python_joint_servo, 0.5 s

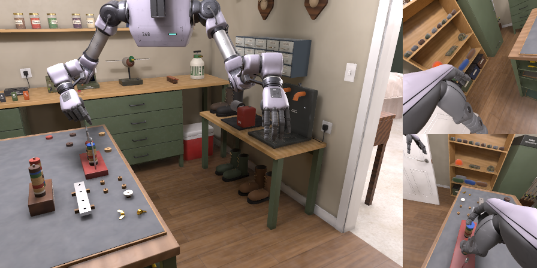R joints -13 35 127 55 -71 10, 379 -260 206, -18 38 -91, 94 33 -5, 22, tips 15 21 124, 23 72 126, 5 43 74, -11 40 66, -27 38 60. L joints 24 25 91 25 -78 0, 592 425 253, 0 0 -100, -100 0 0, 96, tips 15 12 123, 26 -105 124, 5 -106 125, -16 -106 122, -40 -102 103. Torso joints 754. Base. Camera 1496 253 584, -93 -4 -36, -5 100 0
right.servo_j([-0.234, 0.611, 2.213, 0.963, -1.231, 0.177])
right.gripper.move(0.022)
right.move_thumb(0.015, 0.021, 0.124)
right.move_index(0.023, 0.072, 0.126)
right.move_middle(0.005, 0.043, 0.074)
right.move_ring(-0.011, 0.040, 0.066)
right.move_little(-0.027, 0.038, 0.060)
left.servo_j([0.422, 0.431, 1.585, 0.432, -1.359, 0.007])
left.gripper.move(0.096)
left.move_thumb(0.015, 0.012, 0.123)
left.move_index(0.026, -0.105, 0.124)
left.move_middle(0.005, -0.106, 0.125)
left.move_ring(-0.016, -0.106, 0.122)
left.move_little(-0.040, -0.102, 0.103)
torso.move(0.754)
base.move(0.000, 0.000, 0.000)

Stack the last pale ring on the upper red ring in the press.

right.servo_j([-0.743, 0.664, 2.416, 0.674, -0.856, 0.382])
right.move_thumb(0.015, 0.020, 0.124)
right.move_index(0.022, 0.073, 0.126)
left.servo_j([0.422, 0.432, 1.585, 0.431, -1.359, 0.007])
